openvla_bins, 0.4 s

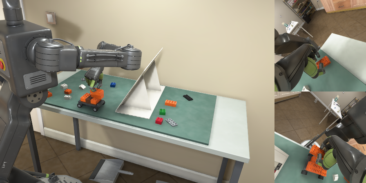R -212 -5 1222, -5 90 44, -44 38 -82, 7, tips 17 32 106, 18 64 109, 6 45 62, -10 43 55, -22 42 51. L -547 -16 1404, -4 89 45, 69 -30 66, 11, tips 17 -28 106, 18 -65 107, 6 -43 74, -10 -41 66, -21 -39 60. Base. Camera 693, 4 -89 -45

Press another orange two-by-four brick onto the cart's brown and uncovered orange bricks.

110 132 149 129 117 123 0 128 125 129 127 130 129 128 128 128 128 128 128 128 128 128 128 128 128 128 128 128 30 128 128 128 128 128 128 128 128 128 128 128 128 128 128 128 128 128 128
